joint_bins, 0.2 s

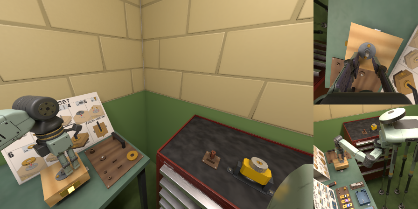R joints -69 109 71 109 66 101 14, 645 76 95, 0 0 -100, 86 51 0, 36. Torso joints 619. Base. Camera 232 -53 475, 75 -51 -42, -57 -82 0

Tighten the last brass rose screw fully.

118 122 124 130 131 133 200 33 128 128 128 128
